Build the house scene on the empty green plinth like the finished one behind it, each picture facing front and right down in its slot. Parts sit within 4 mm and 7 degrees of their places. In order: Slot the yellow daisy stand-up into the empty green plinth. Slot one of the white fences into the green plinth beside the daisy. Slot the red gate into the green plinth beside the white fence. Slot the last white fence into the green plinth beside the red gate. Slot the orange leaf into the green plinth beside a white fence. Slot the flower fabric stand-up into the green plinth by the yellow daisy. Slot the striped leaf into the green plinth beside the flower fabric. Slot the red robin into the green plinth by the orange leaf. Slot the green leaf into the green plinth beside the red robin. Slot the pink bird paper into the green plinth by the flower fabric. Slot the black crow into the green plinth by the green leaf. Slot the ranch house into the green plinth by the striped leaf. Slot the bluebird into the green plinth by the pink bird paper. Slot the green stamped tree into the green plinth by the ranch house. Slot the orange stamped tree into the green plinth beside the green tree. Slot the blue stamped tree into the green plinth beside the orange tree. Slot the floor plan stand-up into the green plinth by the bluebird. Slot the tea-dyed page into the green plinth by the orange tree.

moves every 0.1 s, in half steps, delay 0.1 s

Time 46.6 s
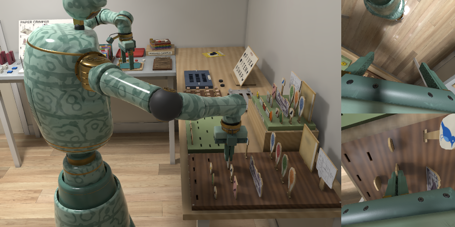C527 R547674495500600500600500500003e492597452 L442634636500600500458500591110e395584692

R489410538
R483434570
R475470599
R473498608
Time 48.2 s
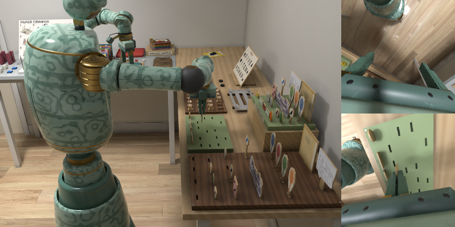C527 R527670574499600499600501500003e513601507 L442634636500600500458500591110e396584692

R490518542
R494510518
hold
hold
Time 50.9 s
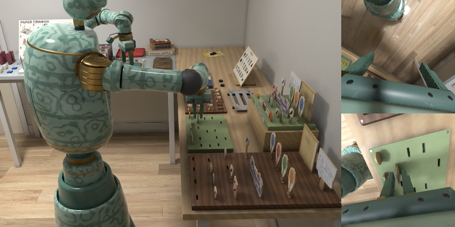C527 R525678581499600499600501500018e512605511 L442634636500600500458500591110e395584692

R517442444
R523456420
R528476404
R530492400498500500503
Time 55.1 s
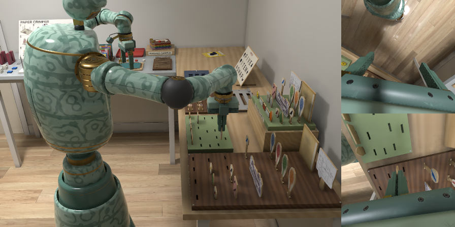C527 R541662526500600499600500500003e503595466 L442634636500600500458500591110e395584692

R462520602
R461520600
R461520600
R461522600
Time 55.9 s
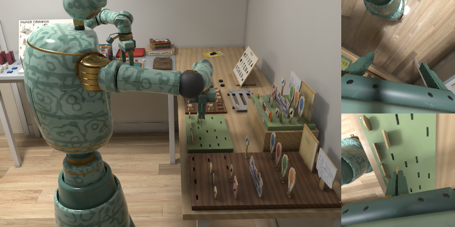C527 R526671566500600499600500500003e512602497 L442634636500600500458500591110e396584692

R490512525
hold
hold
hold
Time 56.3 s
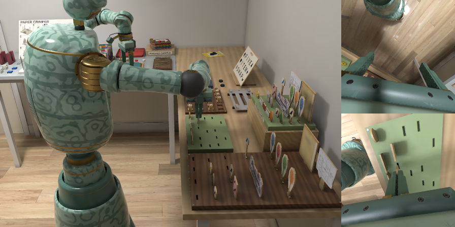C527 R525673569500600499600500500003e512603500 L442634636500600500458500591110e395584692

hold
hold
R500516500
R500530500
R500530500
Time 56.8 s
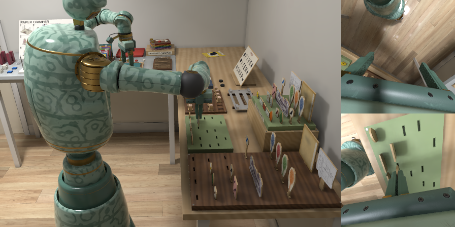C527 R525676569500600499600500500003e512605500 L442634636500600500458500591110e395584692

R502522500
R500518498
R500516498
R500510498
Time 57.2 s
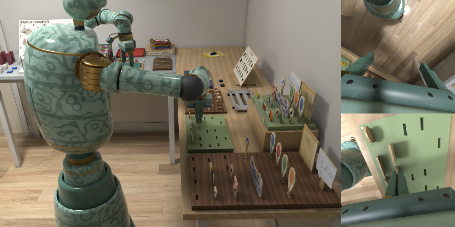C527 R525680570500600499600500500003e512607500 L442634636500600500458500591110e395584692

hold
hold
R500508498500500500515
hold
R500506500
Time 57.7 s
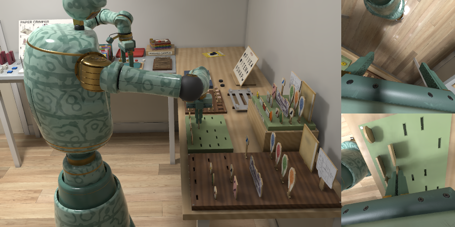C527 R525681569500600499600500500018e512608501 L442634636500600500458500591110e395584692

hold
R499494496
R499486473
R501478446
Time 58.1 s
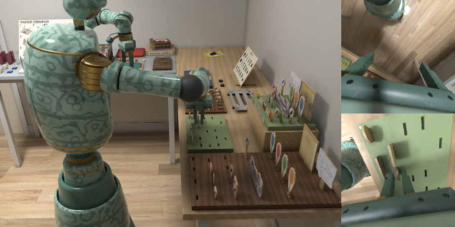C527 R525681569500600499600500500018e512608500 L442634636500600500458500591110e395584692

R504478417
R504484400
R503490390
R505492389
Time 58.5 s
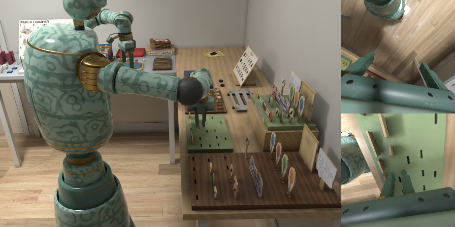C527 R526677551500600500600500500018e508604480 L442634636500600500458500591110e395584692

R505492389
R505492389
R505494389
R505494387
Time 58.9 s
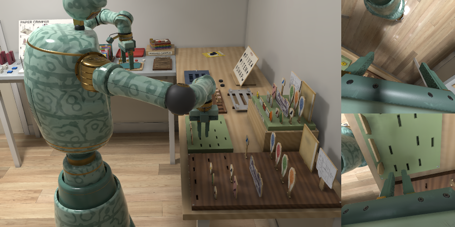C527 R527675528500600500600500500018e499601461 L442634636500600500458500591110e395584692

R505492387
R505492387
R503492390
R503494390
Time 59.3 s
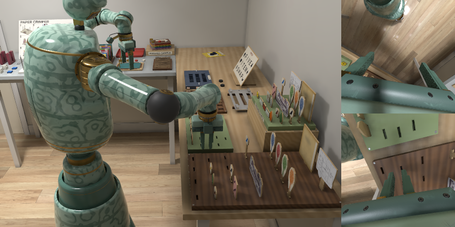C527 R528674505500600500600500500018e486599446 L442634636500600500458500591110e395584692

R505494389
R505494389
R505500389
R503508390
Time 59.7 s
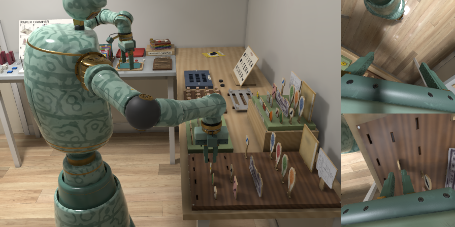C527 R530673482500600500600500500018e474597437 L442634636500600500458500591110e395584692

R504522394
R505534404
R504540427
R502536452
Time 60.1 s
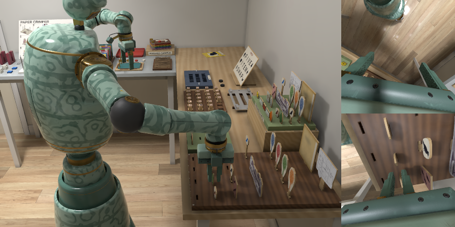C527 R531678461500600500600500500018e468597435 L442634636500600500458500591110e395584692

R500522477
hold
hold
hold
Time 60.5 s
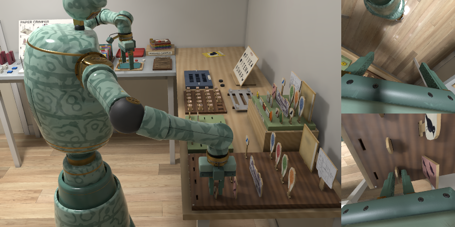C527 R531682456500600500600500500018e469597435 L442634636500600500458500591110e395584692

R498498500500500500482
hold
hold
hold
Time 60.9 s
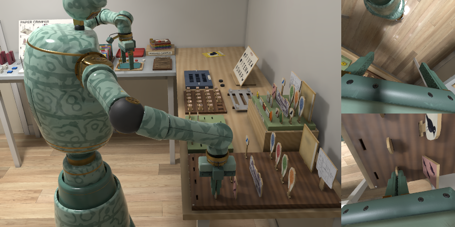C527 R531682457500600500600500500003e468597435 L442634636500600500458500591110e395584692

R500486500
R500460500
R499430504
R499410511e479498491 Le500500498
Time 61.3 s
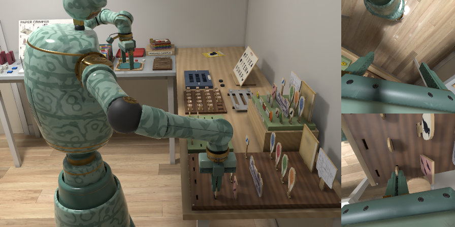C527 R531675457500600500600500500003e466596433 L442634636500600500458500591110e395584692

R497410530
R496426559
R494456582
R494486598
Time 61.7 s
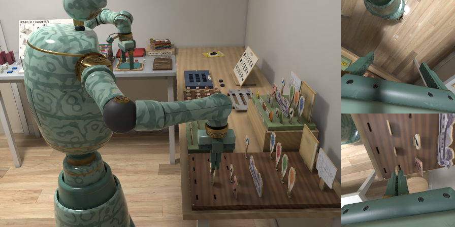C527 R530660467500600499600500500003e466596434 L442634636500600500458500591110e395584692

R493508605
R495516604
R493520605e560502534
R493518603e559500539
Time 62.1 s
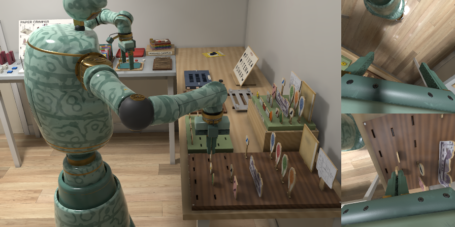C527 R529663489500600499600500500003e477597440 L442634636500600500458500591110e395584692

R493516603
R493518603
R493520605
R493518605
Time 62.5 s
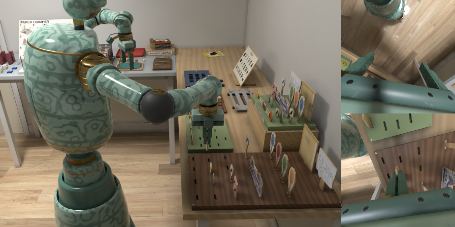C527 R527667511500600499600500500003e490598450 L442634636500600500458500591110e395584692

R493518605
R493518603
R492520601
R492520599
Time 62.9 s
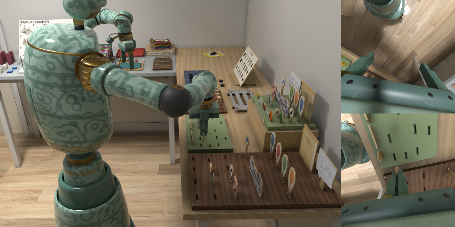C527 R526670530500600499600500500003e499601461 L442634636500600500458500591110e395584692

R495520586e535512574
R496522565
R497516538
R498508515
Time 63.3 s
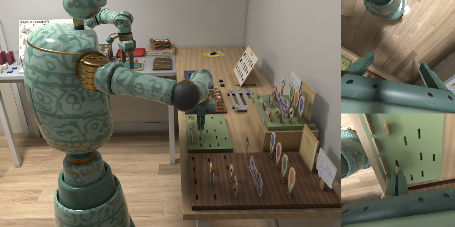C527 R525675546500600499600500500003e507604478 L442634636500600500458500591110e395584692

R499500504
hold
hold
R500514498
R501526498
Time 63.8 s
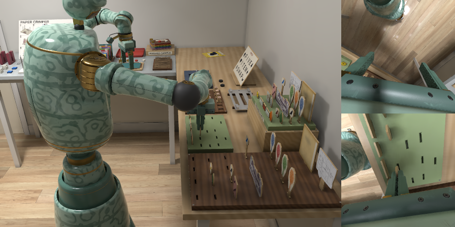C527 R525675547500600499600500500003e508605479 L442634636500600500458500591110e395584692

R501528498
R500520500
R500518500500500500500
R500518500
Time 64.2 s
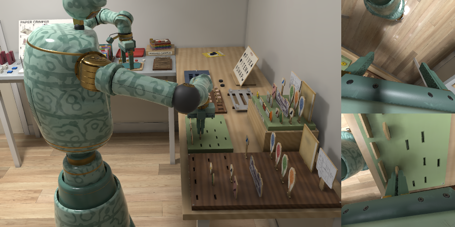C527 R525681547500600499600500500003e507607479 L442634636500600500458500591110e395584692

R500512500
hold
hold
hold
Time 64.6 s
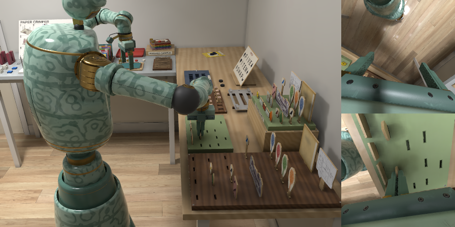C527 R525682547500600499600500500003e507608480 L442634636500600500458500591110e395584692

R500504500500500500515
hold
hold
R498498500
R499490488
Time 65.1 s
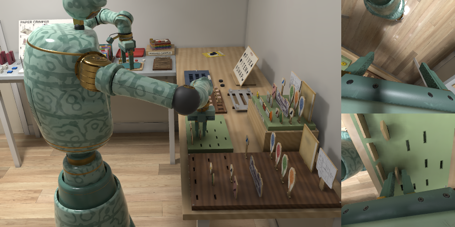C527 R525683547500600499600500500018e507608480 L442634636500600500458500591110e395584692

R501480465
R505476437
R505480414
R506484400
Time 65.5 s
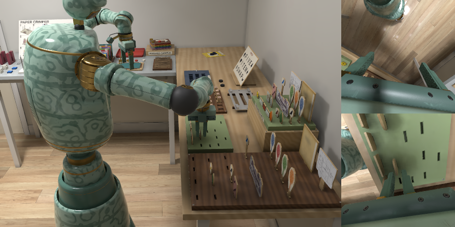C527 R526679538500600499600500500018e503605469 L442634636500600500458500591110e395584692

R505488396
R507490395500500500503
R507490395
R507490395
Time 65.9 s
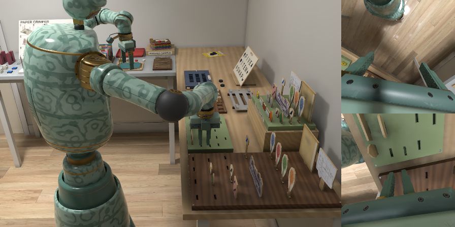C527 R527677516500600500600500500021e493602453 L442634636500600500458500591110e395584692

R507492395
R507494395
R507496395
R507500397
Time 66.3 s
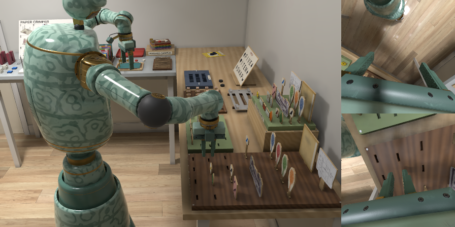C527 R529676495500600500600500500021e481599442 L442634636500600500458500591110e395584692

R508508401498500500500
R505518414
R503524439
R501522465
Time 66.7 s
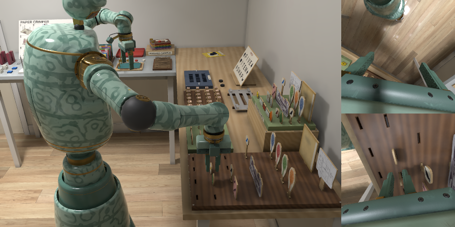C527 R530678476499600500600501500021e474597438 L442634636500600500458500591110e395584692

R500510485
hold
hold
hold
R498500500500500500479
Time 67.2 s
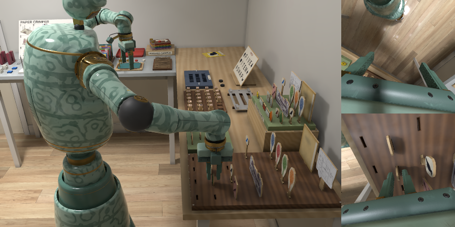C527 R531680473500600499600500500021e474598437 L442634636500600500458500591110e395584692

hold
hold
R500500500
R500484500
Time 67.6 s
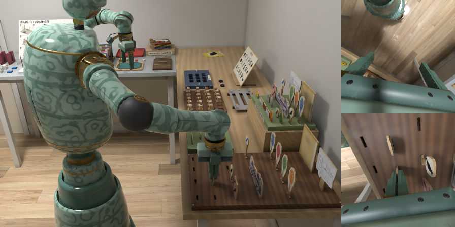C527 R531680473500600499600500500003e474598437 L442634636500600500458500591110e395584692

R500458500
R499428504
R497408513
R497418536
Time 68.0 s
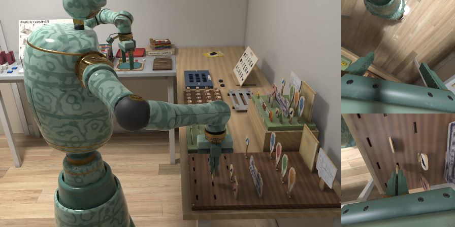C527 R531667474500600500600500500003e471596436 L442634636500600500458500591110e395584692

R493452570
R493484595
R491506605
R490518608
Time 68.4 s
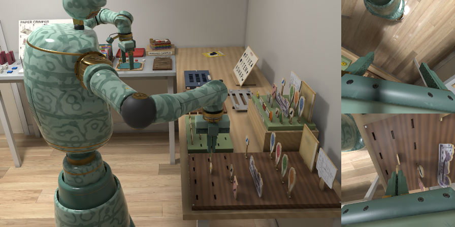C527 R529662491499600499600501500003e479597440 L442634636500600500458500591110e395584692

R490522608e561508546
R489524606
R491520603
R488524602
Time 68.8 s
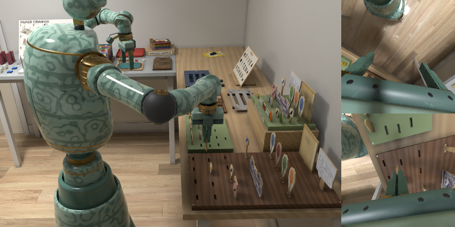C527 R527666510499600499600501500003e489598448 L442634636500600500458500591110e395584692

R491524603
R491526589
R494524565
R495518538
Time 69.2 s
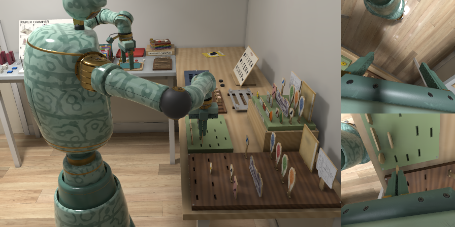C527 R525672532499600499600501500003e501603465 L442634636500600500458500591110e395584692

R498508515
hold
R498498500
hold
R500506500
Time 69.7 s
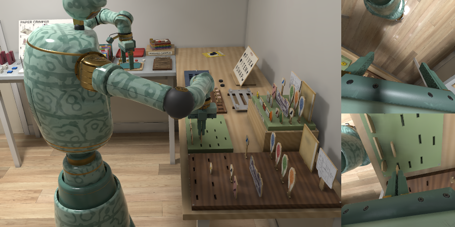C527 R525673534500600499600500500003e502604466 L442634636500600500458500591110e395584692

R500522498
R500530498
R500524500
R500518500
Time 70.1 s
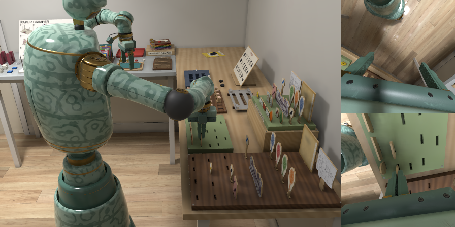C527 R525678534499600499600501500003e502606467 L442634636500600500458500591110e395584692

R500518500
R500514500
hold
hold
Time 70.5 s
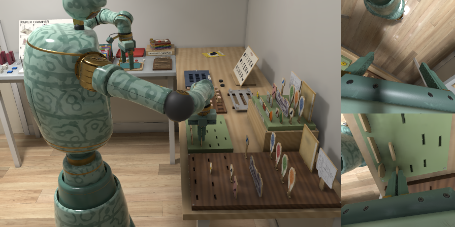C527 R525680534500600499600500500003e502607468 L442634636500600500458500591110e395584692

R500504498500500500515
hold
hold
hold
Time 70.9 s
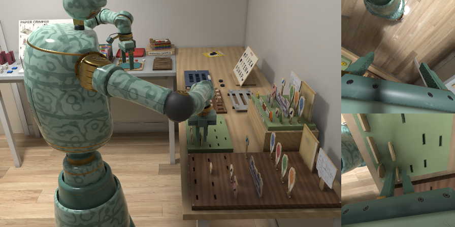C527 R525681534500600499600500500018e502608467 L442634636500600500458500591110e395584692

R499484496
R503458487
R510440465
R517440438
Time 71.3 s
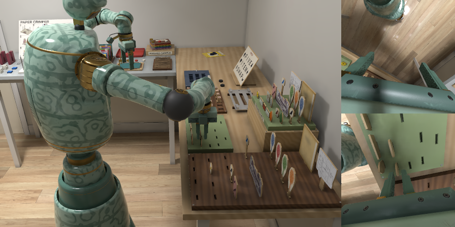C527 R526676532500600499600500500018e502606466 L442634636500600500458500591110e395584692

R522454416
R528472400
R529486396500500502506
R531488393
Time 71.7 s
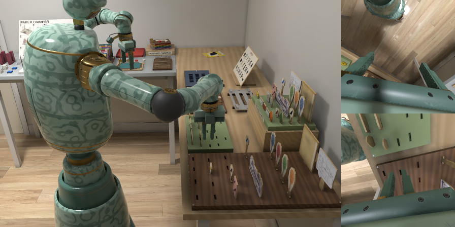C527 R532667511499600500600501500020e492600452 L442634636500600500458500591110e395584692

R528488392
R528490392
R529490394
R529490396
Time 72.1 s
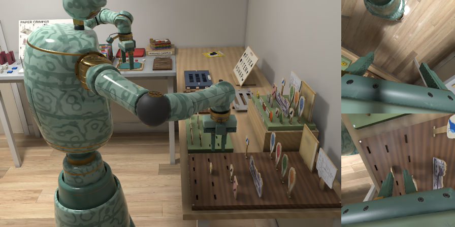C527 R537665491499600500600501500024e485598445 L442634636500600500458500591110e395584692

R529490396
R529492394
R527508401
R524536414
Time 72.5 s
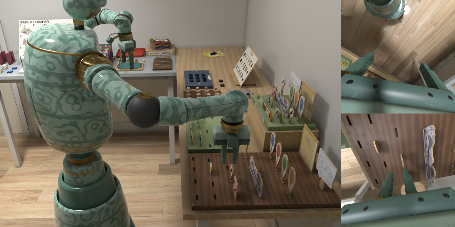C527 R544664469499600500600501500024e479597441 L442634636500600500458500591110e395584692

R517554438498500499500
R512556464
R505542486
R499520496
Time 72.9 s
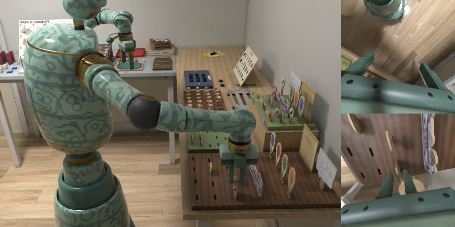C527 R547674458499600500600501500024e479598441 L442634636500600500458500591110e395584692

hold
hold
hold
R500500500500500500476
hold
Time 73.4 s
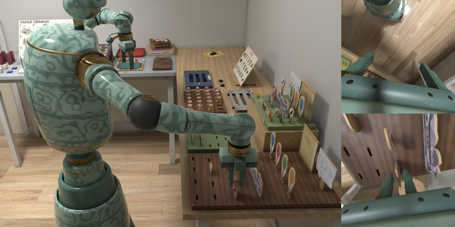C527 R547675458499600500600501500024e480599441 L442634636500600500458500591110e395584692

hold
hold
R500482502
R500454502
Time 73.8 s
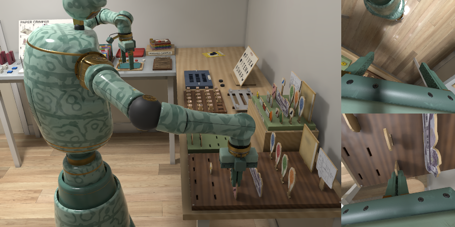C527 R547675458499600500600501500003e480599441 L442634636500600500458500591110e395584692

R499424504
R497402511
R494398533
R494410559
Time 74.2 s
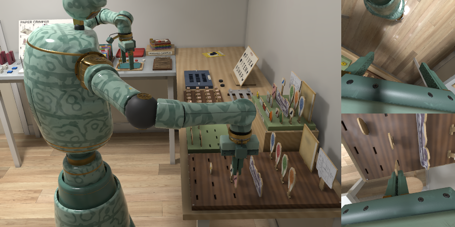C527 R547659460500600500600500500003e477596440 L442634636500600500458500591110e395584692

R492438584
R491474603e529492517
R489502612
R489512612
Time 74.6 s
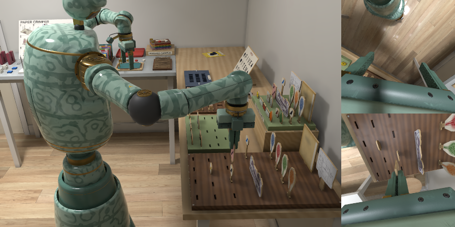C527 R545649478500600499600500500003e483595443 L442634636500600500458500591110e395584692

R488518614
R489516614
R489516614
R487516613
